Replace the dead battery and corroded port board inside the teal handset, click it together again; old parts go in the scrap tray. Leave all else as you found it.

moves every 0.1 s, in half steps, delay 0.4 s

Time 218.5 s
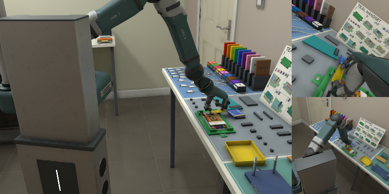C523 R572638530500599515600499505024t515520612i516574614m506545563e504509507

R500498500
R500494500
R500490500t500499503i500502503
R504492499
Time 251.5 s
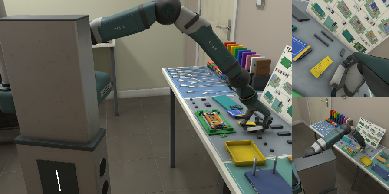C523 R600641491487599500599513499036t515512616i515582617m506543568e514525488

R500494500t500497505i500504505m500500504
R498494500t500495506i500506506m500500506
Rt500494505i500505505
R500496500i500505502
R500490500i500505501
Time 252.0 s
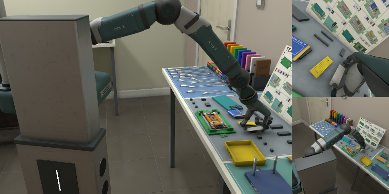C523 R601641491487599500599513499037t515511617i515582618m506543569e514525488

R500482500
R500474500i500501500
R500476500i500499500
R500486500
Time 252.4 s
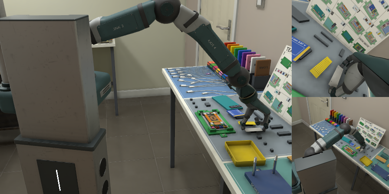C523 R600640491487599500599513499045t515505623i515588623m506543574e514524488

Rt499500500
R500500500t500500499
hold
R498500502t500502498i500496494
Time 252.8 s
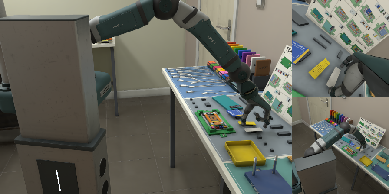C523 R600635491487599500599513499047t515505623i515589623m506543574e513521488

R489498506500498500500t501508492i501488484
R476498512500496498500t501513485i501489485
R457498522499494494500t501511486i501490490
R442498530499492492500t501509491i501491497
R429498537499490492500t501508497i502488500
R420496542499488492500t501511499i501488500
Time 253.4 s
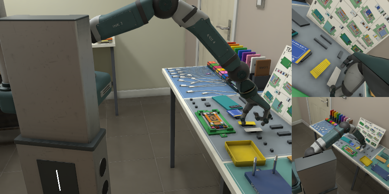C523 R599635492487599500599513500036t516510618i516579613m506543574e512520488

R415496545499488492500t501509500i501489500
R416498543499488492500i501495500
R426500539499488492500t500506500i500496500
R439504533499490494500t500506500
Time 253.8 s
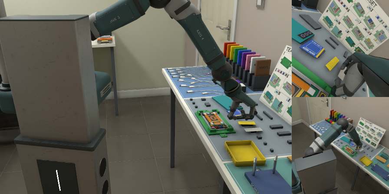C523 R587635498493600498600507506018t517522606i517567608m506543574e508512491

R461512523499494496500t500498499i501495498m500500499
R482520511500496498500t500498500i500499500m500501500
R495516505t500499499i500499499m500501500
Rt501506498i501496498m500500498
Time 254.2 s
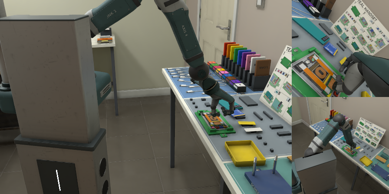C523 R571634506499600497599501515005t517532606i518560608m506543574e503504495

Rt500504500i500501500m500500501
R500500500t500502499i500498499m500499500
R500502500t500500502i499503502m500500501
R500512500t500500501
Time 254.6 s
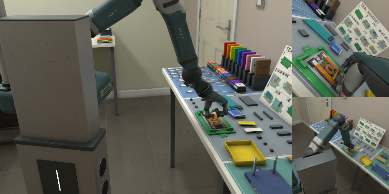C523 R567637508501600496599500517004t517532606i518557607m506544574e503504497

R500520500
R501522504
R499518506
R498512511502500500500
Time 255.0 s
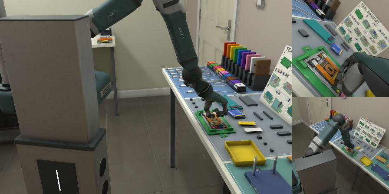C523 R567637508501600496599500517000t518535606i519557607m506543574e503504497

R498504514
R499502516502500502500
R499502518502500502500
R499502518502500502500i500502501
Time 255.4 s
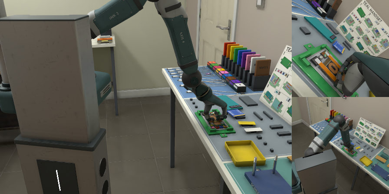C523 R567641509501600497599500517001t518535606i518558607m506544574e505507498

R497502517502500502500
R497502517502500502500
R499502516i499502501
R500502510502500500500i499502501
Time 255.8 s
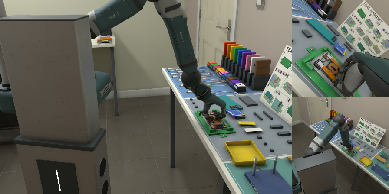C523 R567641512501600499599500517000t518535606i518557607m506544574e505507499

hold
Ri499503501
hold
Rt500496500i499506501
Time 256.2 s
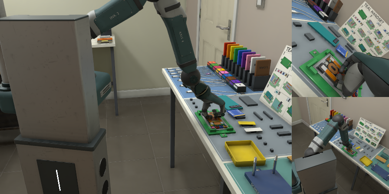C523 R566641516500600500599500517001t518535606i518558607m506544574e505508501

R504494499i499507502
R508488497t500495501
R520484497500502502500i499506502
R524488500t500499500i500501500
R525492502500502502500t500501500i500498499
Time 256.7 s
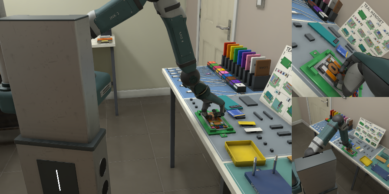C523 R566641516500600500599500517001t518535606i518559607m506544574e505508501

R520494501500502502500i500497499
hold
R504498499
R500500500
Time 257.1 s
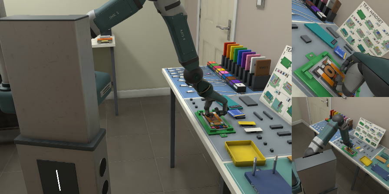C523 R569639516499600500599501516009t518530607i517565609m506544574e504507501

hold
R500502500
R500508500502502500500
R500516500
R500518500
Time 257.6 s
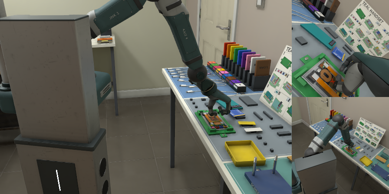C523 R572638516498600501599502515007t518532607i518563608m506544574e504507500

R500516500500502500500
R502510500
hold
R502506500500500500500
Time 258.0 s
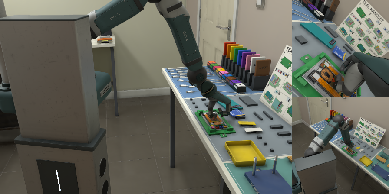C523 R572640516498600501599502514007t518532607i518563608m506544574e505508501

Rt500503501i501495500
hold
Ri501495500
Rt500498501i500495500
Ri500495500
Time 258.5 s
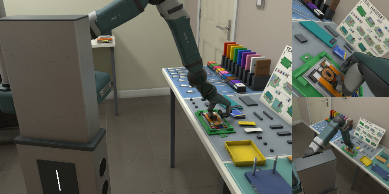C523 R572642516498600502599501514007t518531606i518563608m506544574e506510501

Rt500498500i500499499
Rt501503499i501497497m500500499
R498504500t501508497i502493495m500500497
Rt501510496i502490494
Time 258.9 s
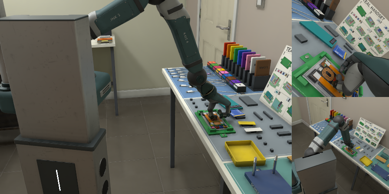C523 R572642516498600502599502514002t518534606i519557608m506544574e506510501

R500500500m500500497
R500498500m500500497
R500498500t500506498i501492496m500500497
Rt500504499i501495498
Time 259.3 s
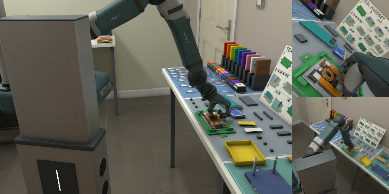C523 R572642516498600502599502514001t518534605i519556608m506544573e506510501

Rt500501499i500498499m500500501
Rt500499500i500501500m500500502
Rt500496500i500504499
hold
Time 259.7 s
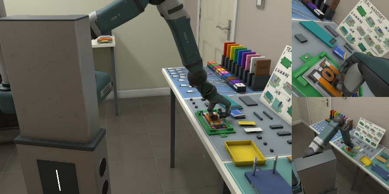C523 R572642516498600502599502514000t518535605i519556608m507544569e506510501

hold
Rt500501500i499503500m500500502
Rt500501500i499503500m500500503
hold
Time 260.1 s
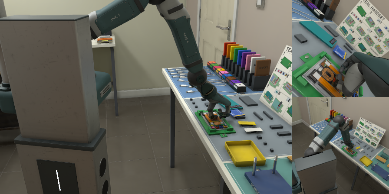C523 R572642516498600502599501514001t518534606i519557608m507544570e506510501

Rm500500502
hold
Rt500499501
hold
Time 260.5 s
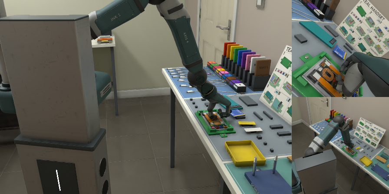C523 R572642516498600502599501514005t518532606i518561608m507544572e506510501

Rt500504500i501495500
Rt500505500
hold
Rt500498500i500495500
Ri500495500
hold
Ri500500499
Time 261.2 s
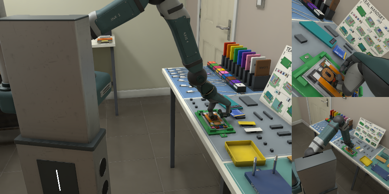C523 R572642516498600502599502514002t518534606i519559608m507544574e506510501

Rt500503499i500498498m500500499
R498498500i501497498m500500497
R498490500t501503499
R498482500t501503499m500500497
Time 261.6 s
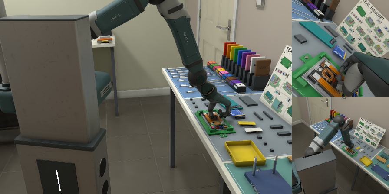C523 R572641516498600502599501514002t517532606i519555608m507544574e506510501

R500476500i500496499m500500497
R500478500t500504499m500500497
R500486500t500504498m500500497
Rm500500497
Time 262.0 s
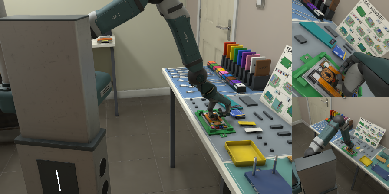C523 R572640516498600502599502514000t518534606i519554607m507544571e506509501

hold
Rm500501498
R500498500
R500488502
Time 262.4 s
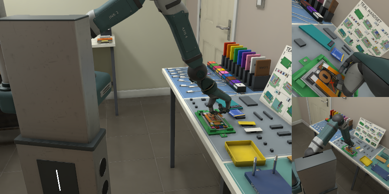C523 R572637516498600502599501514000t517534607i519554608m507544567e504506500

R504480510500498500500
R515482528500496500500t501503498i501498499
R529490550500492500500m500499501
R538498568500488500500i500498499
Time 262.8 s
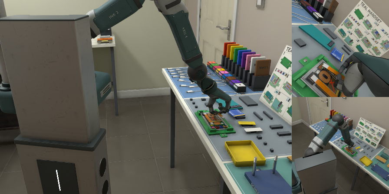C523 R572636516498600502599501514000t517534607i519554608m507545565e504506500

R544500580500486500500
R545500585500486500500t500503498
R546500587500488500500
R545500585502488500500
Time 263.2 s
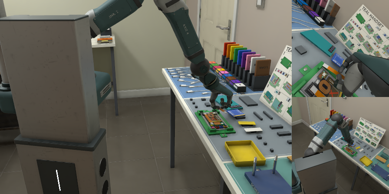C523 R576633523498600502598502518000t518534607i519554608m507544566e503505503

R548500587502488498500
R546498587502488498500
R545500584500490500500
R539512570500492500500
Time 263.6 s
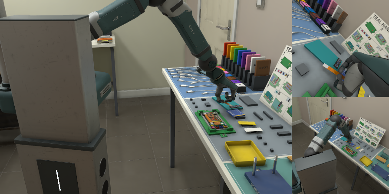C523 R585634540497600501596502527000t517534607i519554608m507544566e505512510

R528524556502494500500m500500501
R516534532
R506534513
R500528502
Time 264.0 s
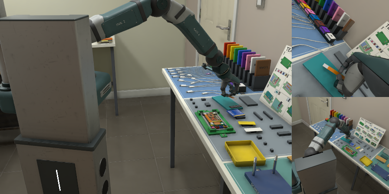C523 R595634557497600501594502535000t517534607i519554608m507544566e508522517

R500518500
hold
R498504498i500499499
Rt500501500i500499500
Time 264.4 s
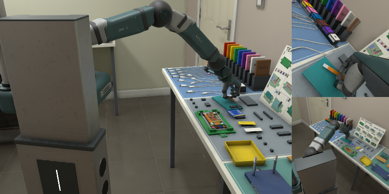C523 R598640563497600501593502536000t517534607i519554608m507544567e510532521

R500502500t500499500i500501500
Rt500496500i500503500
R500500500t500494500i499505500
Rt500496500i499510500m500500502
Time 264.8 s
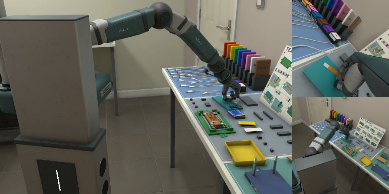C523 R598642563498600502593502536000t517534606i519554608m507544567e510534521

Rt500499500i498509500m500500505
Rt500501500i499504500m499500506
hold
Ri500499500m500500503
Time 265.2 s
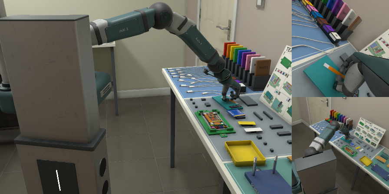C523 R598642563498600502593502536006t517530607i518558608m507544567e510534521

Rt500501500
Rm500500501
hold
R500498500
